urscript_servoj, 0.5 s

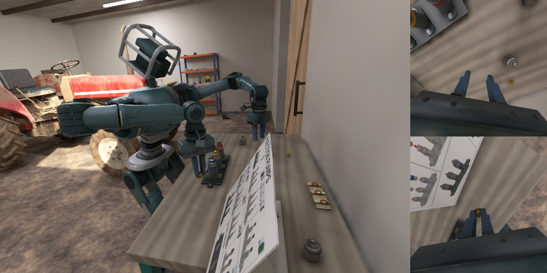R joints 118 55 -115 111 -76 83 -93, 427 -250 147, 1 0 -100, -57 -82 0, 12. L joints 107 31 -106 86 -75 83 26, 512 147 136, 0 -1 -100, 45 89 -1, 37. Torso joints 374. Base. Camera 761 -730 495, -49 79 -35, 86 50 -9
servoj([2.0624, 0.9574, -1.9995, 1.9338, -1.3279, 1.4561, -1.6268]) # right
rq_move(228) # right
servoj([1.8602, 0.5438, -1.8559, 1.5066, -1.3066, 1.4554, 0.4478]) # left
rq_move(169) # left
set_torso([0.374])
set_base([0.000, 0.000, 0.0000])

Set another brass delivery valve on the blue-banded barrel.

servoj([2.0612, 0.6699, -1.9225, 1.9979, -1.2430, 1.3856, -1.3001]) # right
rq_move(235) # right
servoj([1.7335, 0.4734, -1.8593, 1.0255, -1.3339, 1.4668, -0.0934]) # left
